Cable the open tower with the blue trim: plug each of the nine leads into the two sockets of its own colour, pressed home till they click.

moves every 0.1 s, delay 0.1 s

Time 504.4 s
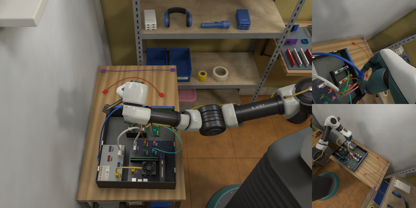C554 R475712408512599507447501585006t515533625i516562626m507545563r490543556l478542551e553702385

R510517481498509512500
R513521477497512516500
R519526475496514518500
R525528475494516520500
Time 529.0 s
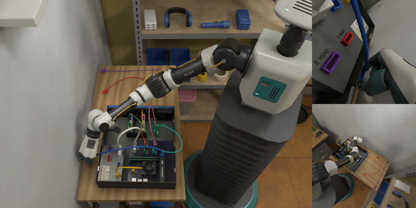C554 R422794389467594498496496400006t515531624i518560625m506544571r490540562l479540556e506723445

Rm500500497r500500497l500500498
hold
Rm500500497r500501497l500501498
R502491500501499500500t503524491i504477490m500500497l500501498
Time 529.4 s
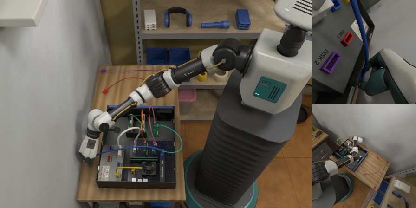C554 R422794389467594498496496400006t515531624i516560625m506544567r490540559l479540553e506723445

R504479500502499499500t503525491i504476490m500500497
R505468500503500499500i502476489m500501498r499501499l500501499
R507465499503500498500t506524491i499475489
R508465497502500497500m500501499r499502499
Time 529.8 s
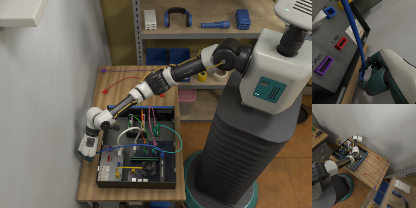C554 R422788389468595500496498400005t513532623i521560625m506544563r490541557l478542551e505721450

R509467496501500495500
R511468495500499493500
R514470493499499491500i505476489
R518472492499498489500
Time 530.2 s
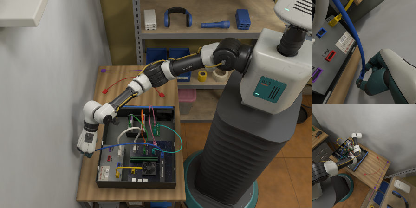C554 R426775387474597501497501400006t517531624i515560625m506545562r490543556l478542551e502715456

R521476491499498487500
R524480489500499485500
R527485489500499484500
R529491489500499483500
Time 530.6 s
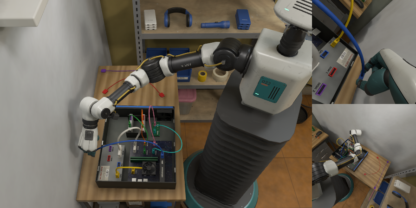C554 R434765384491600500499500400006t517531624i515560625m506545562r489543556l478542551e499711457

R529497490499499484500
R529502490499500484500t501525490
R529505491500500485500
R524505493500500489500
